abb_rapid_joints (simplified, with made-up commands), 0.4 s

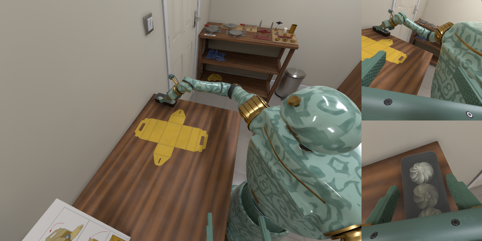R joints -25 58 54 114 -162 81 16, 431 -663 47, 55 -49 -67, -66 -76 1, 76. L joints 59 44 -21 121 -65 83 -61, 391 103 253, -34 -94 -7, -94 33 12, 110. Torso joints 180. Base. Camera 539 160 712, -17 -66 -73, -97 25 -1
T_ROB_R: MoveAbsJ [-24.9,58.2,54.0,113.7,-161.7,81.0,16.2], v10, fine, tool0;
T_ROB_R: g_MoveTo 76.4;
T_ROB_L: MoveAbsJ [59.3,44.5,-21.5,121.0,-64.6,83.2,-61.3], v10, fine, tool0;
T_ROB_L: g_MoveTo 110.0;
Set_torso [180.3];
Set_base [0.0,0.0,0.0];

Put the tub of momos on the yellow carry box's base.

T_ROB_R: MoveAbsJ [-23.3,56.7,49.1,112.1,-163.2,76.7,18.3], v80, fine, tool0;
T_ROB_R: g_MoveTo 76.0;
T_ROB_L: MoveAbsJ [59.3,44.5,-21.5,121.0,-64.6,83.2,-61.4], v10, fine, tool0;
Set_base [-0.1,0.1,0.0];
